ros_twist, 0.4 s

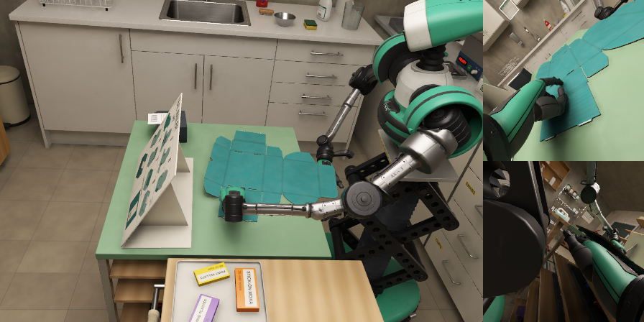R 224 -18 700, 3 58 -81, 6 81 58, 28, tips 55 104 74, 27 141 100, 4 153 102, -17 142 101, -40 122 86. L 559 205 788, 2 -28 -96, -2 96 -28, 0, tips 33 -78 95, 30 -117 118, 5 -40 64, -10 -38 58, -22 -38 55. Base. Camera 572 1133 1683, -1 -80 -60, -99 -5 9

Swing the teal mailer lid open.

right_twist: {linear: {x: 0.025, y: 0.111, z: 0.079}, angular: {x: 0.14, y: -0.01, z: 0.12}}
right_gripper: {position: 0.028}
right_thumb: {thumb_x: 0.000, thumb_y: 0.000, thumb_z: 0.000}
right_index: {index_x: 0.000, index_y: 0.000, index_z: 0.000}
right_middle: {middle_x: 0.000, middle_y: 0.000, middle_z: 0.000}
right_ring: {ring_x: 0.000, ring_y: 0.000, ring_z: 0.000}
right_little: {little_x: 0.000, little_y: 0.000, little_z: 0.000}
left_twist: {linear: {x: 0.000, y: 0.000, z: 0.000}, angular: {x: 0.00, y: 0.00, z: 0.00}}
left_gripper: {position: 0.000}
left_thumb: {thumb_x: 0.000, thumb_y: 0.000, thumb_z: 0.000}
left_index: {index_x: -0.005, index_y: 0.012, index_z: 0.005}
left_middle: {middle_x: 0.000, middle_y: 0.000, middle_z: 0.000}
left_ring: {ring_x: 0.000, ring_y: 0.000, ring_z: 0.000}
left_little: {little_x: 0.000, little_y: 0.000, little_z: 0.000}
cmd_vel: {linear: {x: 0.000, y: 0.000}, angular: {z: 0.000}}
